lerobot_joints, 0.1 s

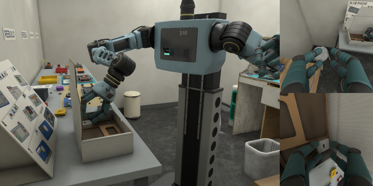R joints 76 20 -91 98 39 -95 103, 540 -67 895, 55 -26 -79, 72 -33 61, 28, tips 19 -26 132, 19 18 131, -19 18 131, -19 -19 131. L joints -47 37 87 139 101 -79 74, 328 429 1095, 79 -22 -57, -27 -96 0, 20, tips 19 18 131, 19 -18 131, -19 -18 131, -19 18 131. Torso joints 675. Base. Camera 906 578 1166, -67 -69 -26, -72 70 0
{"right_j1.pos": 76.0, "right_j2.pos": 19.8, "right_j3.pos": -91.1, "right_j4.pos": 97.8, "right_j5.pos": 39.3, "right_j6.pos": -95.1, "right_j7.pos": 103.2, "right_grip.pos": 25, "right_thumb_x.pos": 18.7, "right_thumb_y.pos": -25.6, "right_thumb_z.pos": 132.4, "right_index_x.pos": 18.6, "right_index_y.pos": 18.4, "right_index_z.pos": 130.9, "right_middle_x.pos": -18.6, "right_middle_y.pos": 18.3, "right_middle_z.pos": 130.9, "right_ring_x.pos": -18.6, "right_ring_y.pos": -19.3, "right_ring_z.pos": 131.2, "left_j1.pos": -46.7, "left_j2.pos": 37.1, "left_j3.pos": 87.0, "left_j4.pos": 138.6, "left_j5.pos": 101.3, "left_j6.pos": -78.5, "left_j7.pos": 73.8, "left_grip.pos": 18, "left_thumb_x.pos": 18.6, "left_thumb_y.pos": 17.9, "left_thumb_z.pos": 131.3, "left_index_x.pos": 18.6, "left_index_y.pos": -18.0, "left_index_z.pos": 131.2, "left_middle_x.pos": -18.6, "left_middle_y.pos": -18.0, "left_middle_z.pos": 131.2, "left_ring_x.pos": -18.6, "left_ring_y.pos": 18.0, "left_ring_z.pos": 131.2, "t1.pos": 675.2, "forward.pos": 0.0, "left.pos": 0.0, "turn_left.pos": 0.0}

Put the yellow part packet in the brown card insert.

{"right_j1.pos": 76.0, "right_j2.pos": 19.8, "right_j3.pos": -91.0, "right_j4.pos": 97.9, "right_j5.pos": 39.4, "right_j6.pos": -95.4, "right_j7.pos": 103.2, "right_grip.pos": 21, "right_thumb_x.pos": 18.6, "right_thumb_y.pos": -19.9, "right_thumb_z.pos": 131.3, "right_index_x.pos": 18.6, "right_index_y.pos": 18.9, "right_index_z.pos": 131.0, "right_middle_x.pos": -18.6, "right_middle_y.pos": 18.9, "right_middle_z.pos": 131.1, "right_ring_x.pos": -18.6, "right_ring_y.pos": -19.0, "right_ring_z.pos": 130.9, "left_j1.pos": -46.7, "left_j2.pos": 37.1, "left_j3.pos": 87.0, "left_j4.pos": 138.6, "left_j5.pos": 101.3, "left_j6.pos": -78.5, "left_j7.pos": 73.8, "left_grip.pos": 17, "left_thumb_x.pos": 18.6, "left_thumb_y.pos": 17.7, "left_thumb_z.pos": 130.5, "left_index_x.pos": 18.6, "left_index_y.pos": -17.9, "left_index_z.pos": 131.2, "left_middle_x.pos": -18.6, "left_middle_y.pos": -17.9, "left_middle_z.pos": 131.2, "left_ring_x.pos": -18.6, "left_ring_y.pos": 17.9, "left_ring_z.pos": 131.2, "t1.pos": 675.2, "forward.pos": 0.0, "left.pos": -0.1, "turn_left.pos": 0.0}
